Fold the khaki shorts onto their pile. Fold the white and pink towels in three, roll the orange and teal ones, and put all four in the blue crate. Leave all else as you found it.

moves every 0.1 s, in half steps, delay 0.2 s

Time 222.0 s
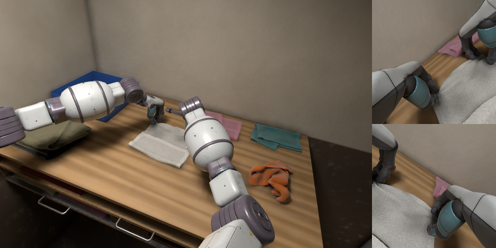C536 R523664458500600502542498591031t521530653i530583654m506581654e545624323 L478660478504600506443508419000t521453653i530432654m507436654e367611385

Rt500506499i500496500m500496500
Rt500506500i500496500m500496500
Ri500495500m500496500
Rt501504500i500495500m500496500
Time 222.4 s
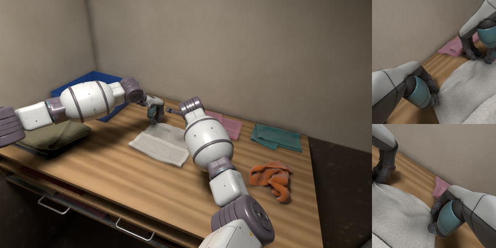C536 R523664459500600502542498591020t521536653i530578654m506575654e545624323 L478660478504600506443508419000t521453653i530432654m507436654e367611385

Rt501506500i500495500m500496500
Rt501507499i500495500m500495500
Ri500495500m500495500
Rt500502499i500494500m500495500
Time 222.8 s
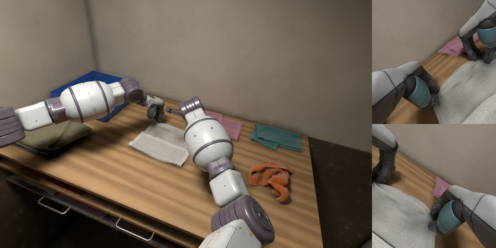C536 R523664459500600502542498591012t521539654i530573655m506571654e545624323 L478660478504600506443508419000t521453653i530432654m507436654e367611385

Ri500493500m500494500
Ri500493499m500494499
Ri500492498m500493499
Rt501510498i500493497m501497498
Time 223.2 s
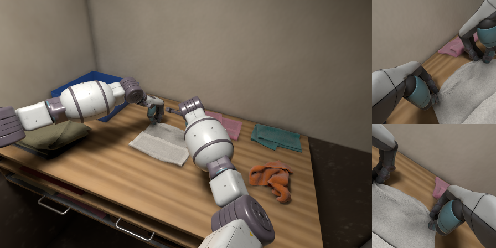C536 R523663459500600502542498591007t521540654i530568656m506567655e545624323 L478660478504600506443508419000t521453653i530432654m507436654e367611385

Rt502523493i499485494m501493496
Rt504536487i499478490m501490494
Rt504537485i499477489m501488494
R500508497t504537485i499477489m501488494
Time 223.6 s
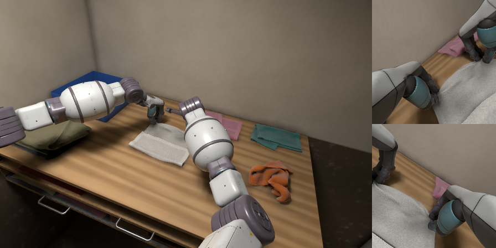C536 R523663459500600502542498591004t522540654i530564655m506565655e545624323 L478661478504600506443508419000t521453653i530432654m507436654e367611385

R499508496i500476489
Rm501488494
R499510496t504537485m501488494
R498510494t504537484i499475488
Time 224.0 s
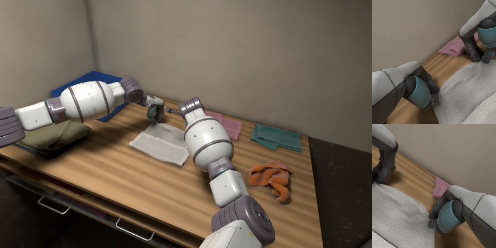C536 R523663458500600502542498591001t522542654i530563655m506563654e545624323 L478660478504600506443508419000t521453653i530432654m507436654e367611385

R498510494t504538484m501487493
R498510494
R498510494
R498510494
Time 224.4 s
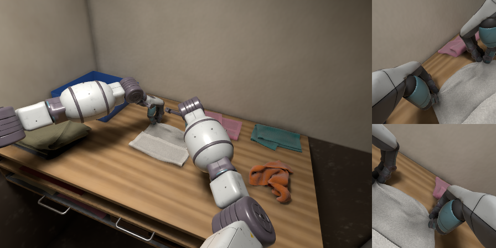C536 R522663458500600502542498591000t522542654i529563655m506563655e545625322 L478660478504600506443508418000t521453653i530432654m507436654e367611385

R498510494
R498510494
R498510494
R498510494
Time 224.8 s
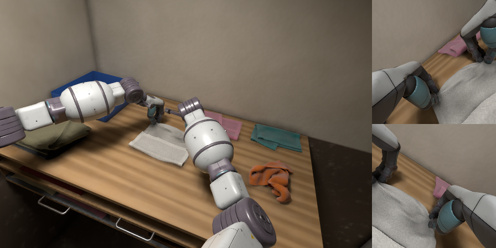C536 R522663457500600502542498591000t522542654i529563655m506563654e546625322 L478661478504600506443508419000t521453653i530432654m507436654e367611385

R498510494
R498510494
R498510494
hold
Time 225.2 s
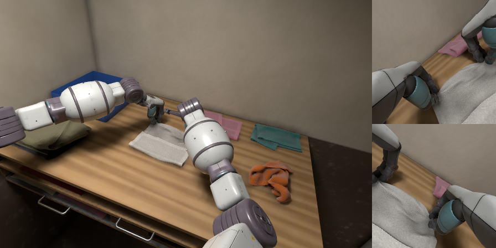C536 R522663456501600502542498591000t522542654i529563655m506563654e546626321 L478660478504600506443508419000t521453653i530432654m507436654e367611385

R498510494
hold
R498510497
hold
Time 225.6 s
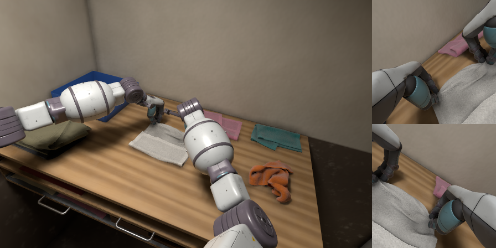C536 R522663455501600502542498591000t522542654i529563655m506563654e546626321 L478660478504600506443508419000t521453653i530432654m507436654e367611385

hold
hold
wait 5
R498506497500498500500 L499498498
R498502494502498499500 L498496497502500499500
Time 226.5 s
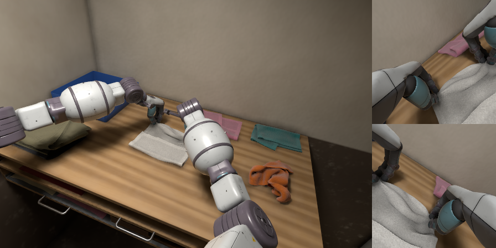C536 R521663455501600502542498591000t522542654i529563655m506563654e546626321 L478660478504600506443508419000t521453653i530432654m507436654e367611385

R496494491505500497500 L495490493505498497500
R495484486509500496500 L495486489507498495500
R492474481511500495500 L490482485508496494500
R492472479513500494500 L489480481510496493500
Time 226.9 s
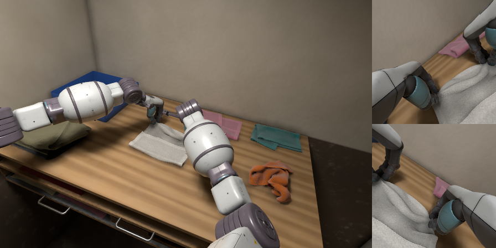C536 R521662454502600505541495591000t522543654i529563655m506563654e547627319 L477659477506599509443510418000t521453653i530432654m507436654e365612385

R489476478513500494500 L488480476510496493500
R492480479513500494500 L488480476510496493500
R491480480511500495500e518506477 L488482476510496493500
R491484477511500495500e517506478 L488486476508496494500
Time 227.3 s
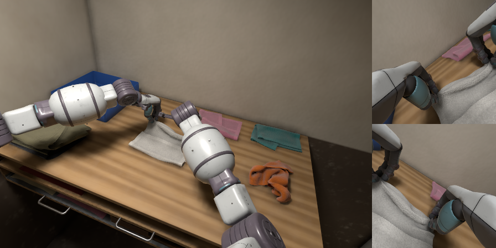C536 R519656450506599514541484590000t522543654i529563655m506563655e551629314 L475654473510598516446519418000t520453652i530432654m507436654e358614382

R491486477511500495500e515508477 L487482475508498494500m500512494
R490488475509500496500 L486482473509498496500
R491488477509500496500 L486484473509496496500
R492490479508500497500 L490488475507496495500e472504488
